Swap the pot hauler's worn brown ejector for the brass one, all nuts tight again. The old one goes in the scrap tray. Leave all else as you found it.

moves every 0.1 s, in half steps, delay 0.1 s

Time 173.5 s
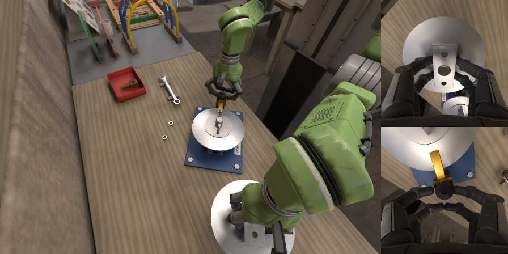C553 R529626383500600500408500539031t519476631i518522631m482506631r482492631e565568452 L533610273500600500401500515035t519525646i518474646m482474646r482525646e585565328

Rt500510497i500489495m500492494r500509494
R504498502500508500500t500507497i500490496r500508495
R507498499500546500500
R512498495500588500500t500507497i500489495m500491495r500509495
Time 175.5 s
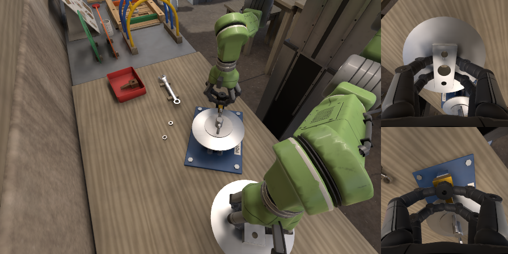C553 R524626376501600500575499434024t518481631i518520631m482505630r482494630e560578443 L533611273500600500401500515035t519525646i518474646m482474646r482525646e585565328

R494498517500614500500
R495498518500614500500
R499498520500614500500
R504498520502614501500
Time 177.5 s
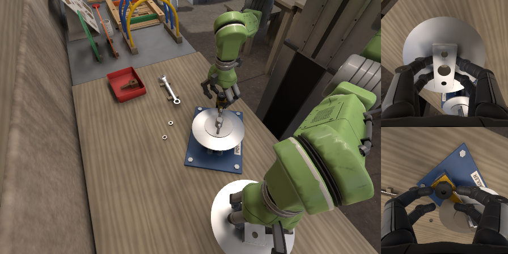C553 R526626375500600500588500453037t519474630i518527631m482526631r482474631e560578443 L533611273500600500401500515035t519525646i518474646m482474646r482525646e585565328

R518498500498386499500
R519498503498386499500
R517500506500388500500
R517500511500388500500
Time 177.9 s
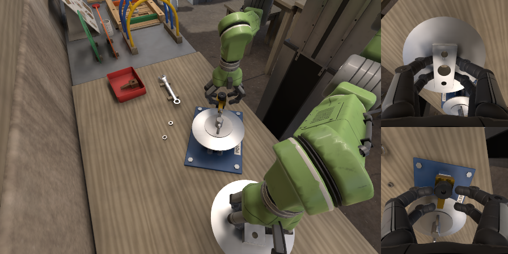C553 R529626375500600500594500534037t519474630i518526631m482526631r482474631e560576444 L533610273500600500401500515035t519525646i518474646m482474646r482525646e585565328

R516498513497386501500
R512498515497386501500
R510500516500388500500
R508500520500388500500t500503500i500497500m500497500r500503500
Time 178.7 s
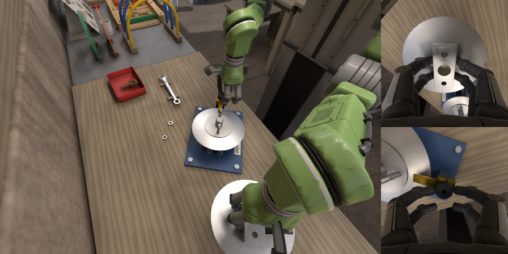C553 R531625381500600500456500590028t519478631i518522631m482521631r482480631e563570451 L533610273500600500401500515035t519525646i518474646m482474646r482525646e585565328

R490502515497388501500t500497500i500500499m500495500r500505500
R489502513500396500500i500501500m500495500r500505500
R494500508500432500500m500495500r500505500
Rm500495500r500505500
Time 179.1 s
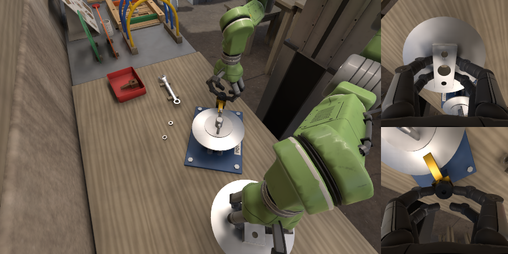C553 R529626383501600500409501541031t519475631i518522631m482515631r482485631e565568452 L533610273500600500401500515035t519525646i518474646m482474646r482525646e585565328

Rm500495500r500505500
Rm500495500r500505500
Rm500495500r500505500
Rm500495500r500505500
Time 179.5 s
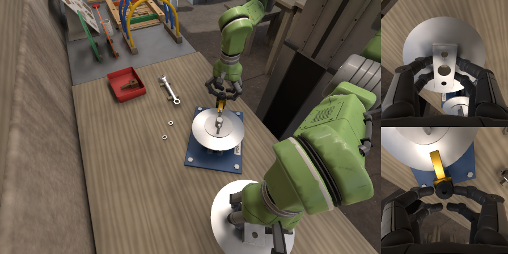C553 R529626383501600500408501540031t519475631i518522631m482510631r482491631e565568452 L533610273500600500401500515035t519525646i518474646m482474646r482525646e585565328

Rt500504500i500498499m500499499r500501499
Rt500508498i500493497m500496496r500504496
Rt500510497i500489495m500492494r500508494
Rt500509496i500487493m500490493r500511493
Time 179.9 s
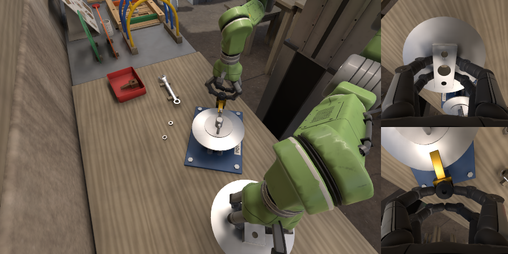C553 R529626383501600500408501540026t519479630i518521630m482507629r482494629e565568452 L533610273500600500401500515035t519525646i518474646m482474646r482525646e585565328

R502498501500506500500i500487494
R507498499500546500500t500509496i500486494m500489494r500511494
R512498495500588500500
R512498490500608500500
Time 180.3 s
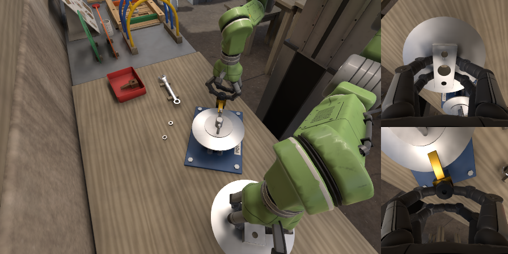C553 R531626382501600500426501567024t519481630i518520630m482506629r482494629e564569452 L533610273500600500401500515035t519525646i518474646m482474646r482525646e585565328

R511498487500614500500
R507498486500614500500
R503498486500614500500
R500498487500614500500
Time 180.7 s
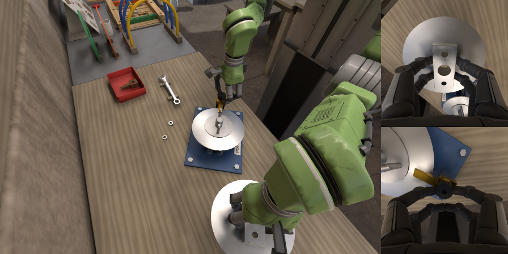C553 R532626379500600500500500600024t519481630i518520630m482506629r482494629e562572450 L533610273500600500401500515035t519525646i518474646m482474646r482525646e585565328

R497500487500614500500
R493500487500614500500
R489498490500614500500
R487498494500614500500
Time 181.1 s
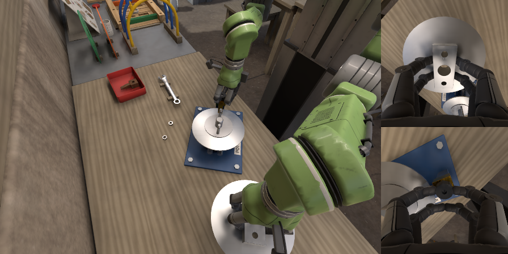C553 R530626376500600500574500567024t519481630i518520631m482506629r482494629e561575446 L533611273500600500401500515035t519525646i518474646m482474646r482525646e585565328

R487498496500614500500
R485498499500614500500
R485498504500612500500
R486498506500614500500
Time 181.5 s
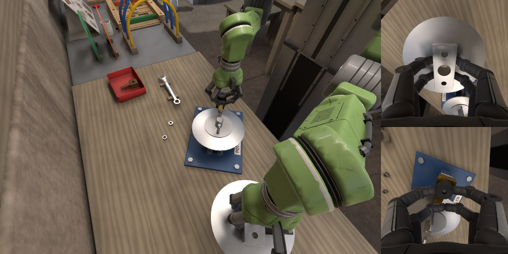C553 R527626375500600500600500501024t519481630i518520631m482506629r482494629e560577443 L533611273500600500401500515035t519525646i518474646m482474646r482525646e585565328

R487498509500614500500
R488498514500614500500
R490498515500614500500
R494498517500612500500
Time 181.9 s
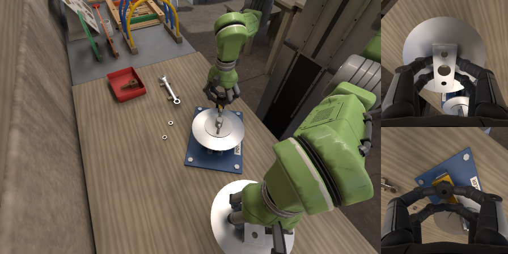C553 R524626376500600500567500426024t519481630i518520631m482506629r482494629e561579443 L533611273500600500401500515035t519525646i518474646m482474646r482525646e585565328

R497498519500612500500
R499498520500614500500
R504498520500614500500
R506498519498614499500
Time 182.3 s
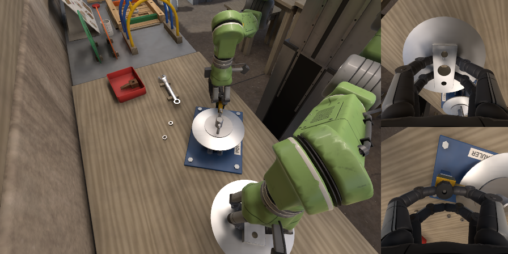C553 R523626380500600500480500402024t519481630i518520631m482506629r482494629e562580445 L533611273500600500401500515035t519525646i518474646m482474646r482525646e585565328

R509498518498614499500t500507497i500489495m500491495r500509495
R512498515500612500500t500502499i500496499m500497499r500503499
R514498512500598500500t500499500i500501500m500501500r500499500
R504496504500520500500t500499500
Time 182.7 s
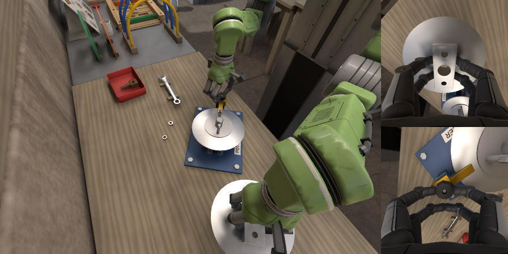C553 R525626383500600500416500446025t519480631i518521631m482507630r482494630e564580448 L533610273500600500401500515035t519525646i518474646m482474646r482525646e585565328

R493496496500436500500t500498500i500502500m500502500r500498500
R489498490500396500500t500497500m500502500r500498500
R493500487500388500500t500495500i500505499m500507500r500493500
R496498487500386500500t500491500i500509499m500517500r500483500
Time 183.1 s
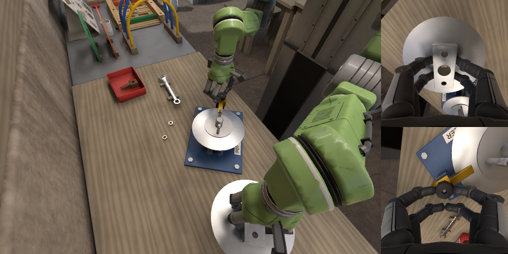C553 R524626381500600500453500412030t519477631i518523631m482509630r482492630e562580445 L533611273500600500401500515035t519525646i518474646m482474646r482525646e585565328

R500498487499386502500t500495500i500506499
R503498486499386502500t499500500i500502500m500511501r500489501
R506500487500386500500i500498500
R510500489500388500500t500502500i500496500
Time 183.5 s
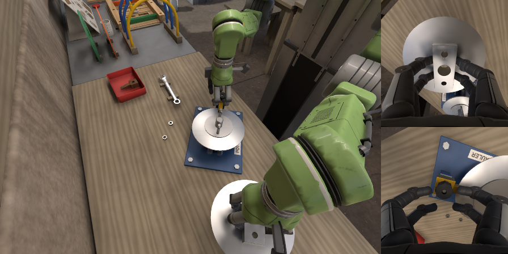C553 R523625377500600500534500406041t518472631i518529631m482525630r482476630e561579443 L533611273500600500401500515035t519525646i518474646m482474646r482525646e585565328

R512498490498388499500i500497500r500499500
R515498492498386499500r500499500
R516498495500386500500
R518500500500386500500
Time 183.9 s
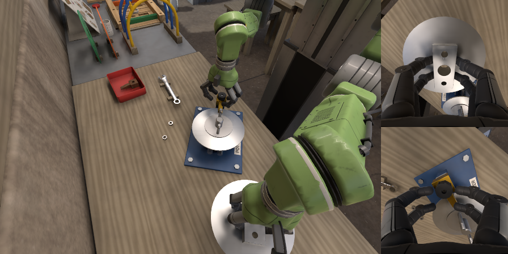C553 R526626375500600500593500463037t519473631i518526630m482525631r482474631e560578443 L533611273500600500401500515035t519525646i518474646m482474646r482525646e585565328

R519500503500388500500
R519498507497388501500
R518498509497386501500
R516498513500386500500
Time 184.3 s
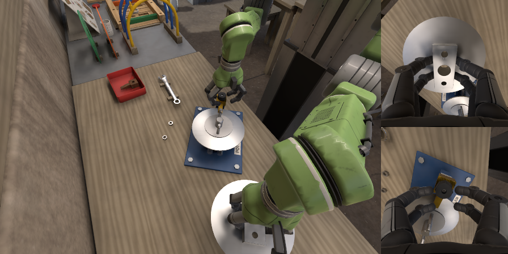C553 R530625375500600500585500553037t519473631i518526630m482525631r482474631e561576446 L533611273500600500401500515035t519525646i518474646m482474646r482525646e585565328

R512500515500386500500
R509500518500388500500
R506500519500388500500t500503500i500497500m500497500r500503500
R504498520500388500500t500505500i500495500m500495500r500505500
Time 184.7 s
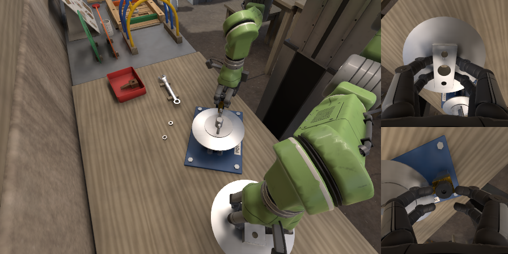C553 R532626378500600500528500596037t519474631i518526630m482525631r482474631e562573449 L533611273500600500401500515035t519525646i518474646m482474646r482525646e585565328

R499498520498386499500i500495500m500495500r500505500 Li501552466m501552466r501449465
R497500519498388499500t500503500i500495500m500495500r500505500 Li501552466m501552466r501449465
R494500517499388502500t500503500i500495500m500495500r500505500 Li501552466m501552466r501449465
R490500515499388502500i500498500m500495500r500505500 Li501552466m501552466r501449465
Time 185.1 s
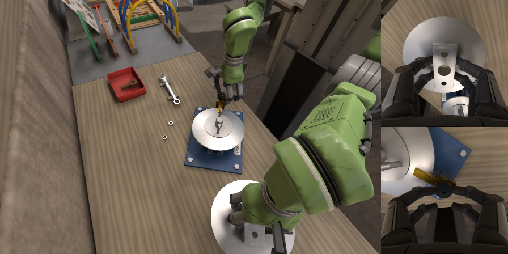C553 R531626382500600500439500579026t519479631i518521631m482519631r482481631e564570452 L533610273500600500401500515035t519525646i518474646m482474646r482525646e585565328

R489502513500394500500t500498500i500500499m500495500r500505500 Li501552466m501552466r501449465
R494502508500432500500m500495500r500505500 Li501552466m501552466r501449465
R498500504500474500500m500495500r500505500 Li501552466m501552466r501449465
Rm500495500r500505500 Li501552466m501552466r501449465
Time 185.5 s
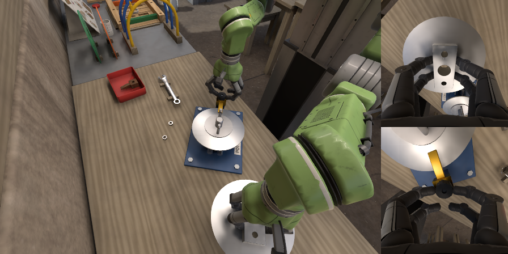C553 R529626383500600500408500540029t519477631i518521630m482514631r482486631e565568452 L533610273500600500401500515035t519525646i518474646m482474646r482525646e585565328

Ri500500501m500495500r500505500 Li501552466m501552466r501449465
Rm500495500r500505500 Li501552466m501552466r501449465
Rm500495500r500505500 Li501552466m501552466r501449465
Rt500504499i500498499m500499499r500501499 Li501552466m501552466r501449465
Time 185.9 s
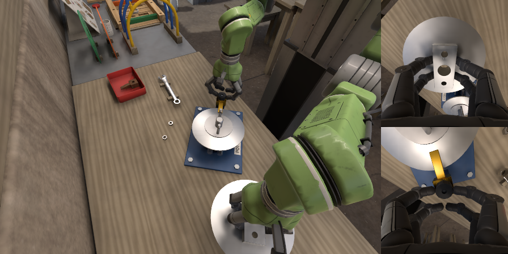C553 R529626383500600500408500539030t519477631i518522631m482507631r482492631e565568452 L533610273500600500401500515035t519525646i518474646m482474646r482525646e585565328

Rt500507498i500493497m500496497r500504497 Li501552466m501552466r501449465
Rt500509497i500489495m500492494r500508494 Lt499463481i501552466m501552466r501449465
Rt500508496i500488494m500491494r500509494 Li501552466m501552466r501449465
R501500503500508500500t500509496i500487494m500490494r500510494 Lt500463481i501552466m501552466r501449465
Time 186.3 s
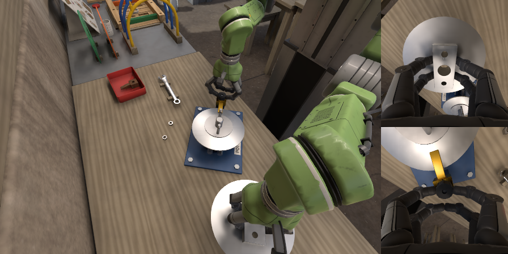C553 R529626383500600500408500539024t519481630i518521630m482506629r482494629e565568452 L533610273500600500401500515035t518525646i518474646m482474646r482525646e585565328

R507500499500548500500m500490495e497498501 Li501552466m501552466r501449465e498500499
R513498493499594502500i500487495 Li501552466m501552466r501449465
R512498490500616500500t500510496i500486494m500489494r500511494 Li501552466m501552466r501449465
R511498487500620500500 Li501552466m501552466r501449465
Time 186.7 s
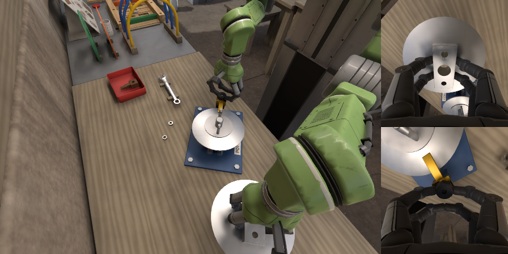C553 R531626382500600500443500582024t519481631i518520631m482505629r482494630e564569451 L533610273500600500401500515035t518525646i518474646m482474646r482525646e585566327

R507500486500620500500 Li501552466m501552466r501449465
R503500486500620500500
R498500486500620500500
R496500487500620500500
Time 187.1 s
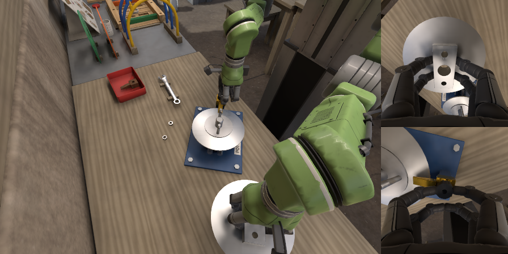C553 R532626378500600500517500599024t519481631i518520631m482505630r482494630e562573448 L533611273500600500401500515035t518525646i518474646m482474646r482525646e585566327

R492498489500620500500
R488498492500618500500
R487500494500620500500
R486500497500620500500
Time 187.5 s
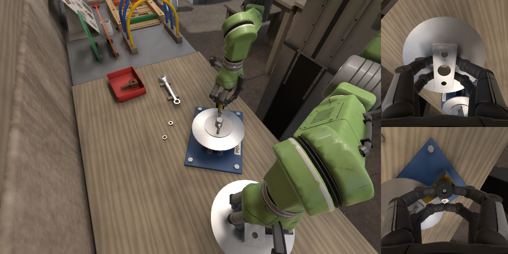C553 R530626375500600500587500550024t519481631i518520631m482505630r482494630e560575445 L533611273500600500401500515035t518525646i518474646m482474646r482525646e585566328

R486498502500620500500
R484498505500620500500
R486498511500620500500
R487498513500620500500
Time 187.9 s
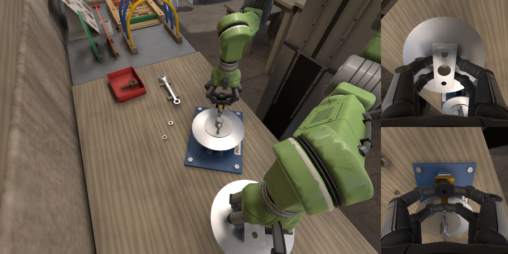C553 R525626375500600500589500454024t519481631i518520631m482505630r482494630e560578443 L533611273500600500401500515035t518525646i518474646m482474646r482525646e585566328

R490500515500618500500
R493498519500618500500
R496498521500620500500
R499498520500620500500
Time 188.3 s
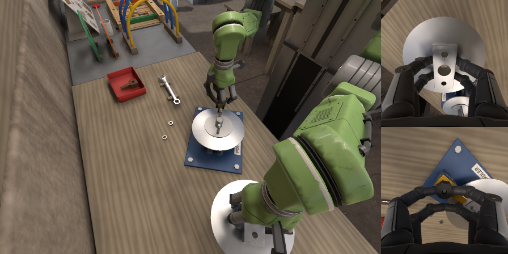C553 R523626378500600500533500405023t519482631i518520631m482505630r482494630e561579444 L533610273500600500401500515035t518525646i518474646m482474646r482525646e585566328

R502498519500620500500
R505498521500620500500
R509498518500620500500
R512500515500612500500
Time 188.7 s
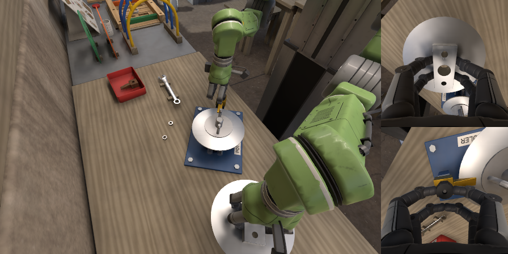C553 R524626382500600500439500421023t519481631i518520631m482505630r482494630e563580446 L533610273500600500401500515035t518525646i518474646m482474646r482525646e585566328

R511500510500572500500
R504500504500530500500
hold
hold
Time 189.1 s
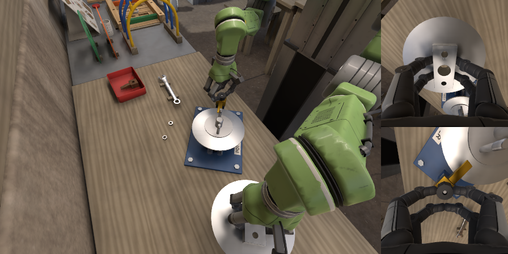C553 R525626382500600500417500444024t519481631i518521631m482505630r482494630e564580448 L533611273500600500401500515035t518525646i518474646m482474646r482525646e585566327

R501500507500524500500
R504500509500546500500
R504500509500536500500
hold
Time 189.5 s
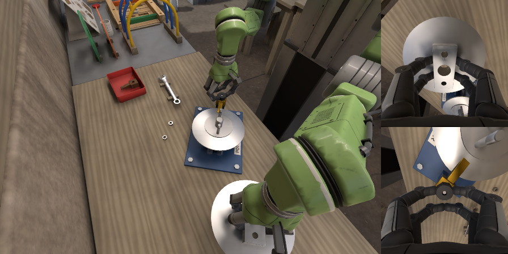C553 R526626383500600500408500462023t519482631i518520631m482505630r482494630e564580448 L533611273500600500401500515035t518525646i518474646m482474646r482525646e585566327

hold
R500498504
hold
hold
R502500505499512502500
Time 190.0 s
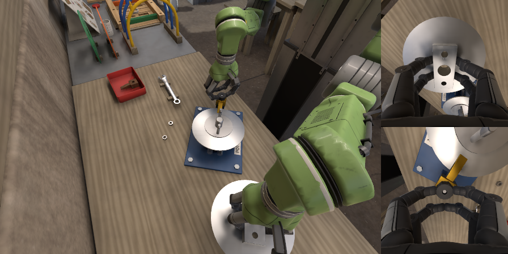C553 R526626383501600500407501464023t519482631i518520631m482505630r482494630e564580448 L533611273500600500401500515035t518525646i518474646m482474646r482525646e585566328

R504500506499524502500
R504498506500528500500e500510500
R504500504500524500500 Le500496500
R503498504500514500500
